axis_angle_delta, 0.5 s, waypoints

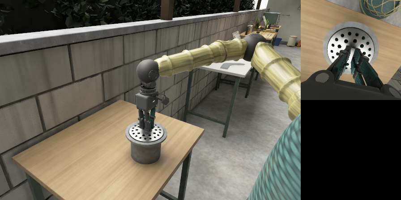R 645 -139 155, 0 0 -100, -17 99 0, 13. Camera 162 380 622, 60 -67 -44, -73 -68 4

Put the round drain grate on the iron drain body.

position: -0.1 0.0 0.7; gripper: 0.0
